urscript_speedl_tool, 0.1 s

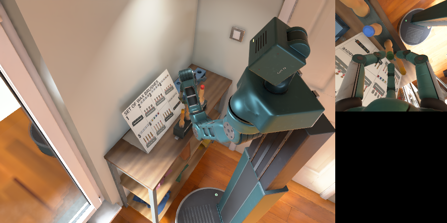R 129 1003 917, 11 99 -6, -15 -4 -99, 30, tips 0 -24 152, 20 12 152, -20 12 152. Base. Camera 1233, 1 77 64, 100 -1 0

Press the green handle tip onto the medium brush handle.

speedl(in_tool([0.054, 0.077, -0.148, 0.39, -0.33, 0.03]), a=5)
rq_move(201)
set_thumb([0.000, 0.000, 0.000])
set_index([0.000, 0.000, 0.000])
set_middle([0.000, 0.000, 0.000])
set_base([0.000, 0.000, 0.00])
